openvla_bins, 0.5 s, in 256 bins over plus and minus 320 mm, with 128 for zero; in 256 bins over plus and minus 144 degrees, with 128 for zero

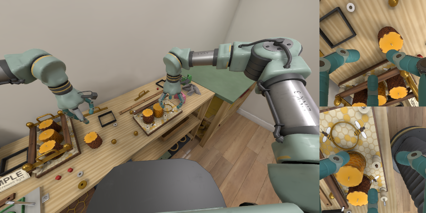R 60 -19 596, 0 70 71, -4 71 -70, 77, tips 0 -47 146, 40 23 146, -40 23 146. L -342 46 486, 0 70 72, 60 58 -56, 46, tips 0 31 147, 27 -15 146, -26 -15 147. Base. Head -4 45. Camera 549, 0 -70 -71

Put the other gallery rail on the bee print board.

128 128 128 128 128 128 140 128 128 128 128 128 128 128 128 128 120 135 132 128 136 136 82 128 128 128 128 128 128 128 128 128 128 128 128 128 128
